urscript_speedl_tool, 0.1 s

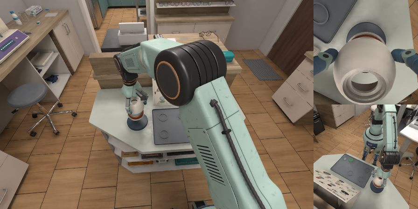R -116 559 482, 1 100 0, -98 1 -21, 88, tips 0 -54 146, 44 25 147, -44 26 147. Base. Camera 718, 0 76 65, 100 0 0

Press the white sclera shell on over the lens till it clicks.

speedl(in_tool([0.001, 0.001, 0.079, 0.00, 0.00, 0.00]), a=5)
rq_move(123)
set_thumb([0.000, 0.000, 0.000])
set_index([0.000, 0.000, 0.000])
set_middle([0.000, 0.000, 0.000])
set_base([0.000, 0.000, 0.00])
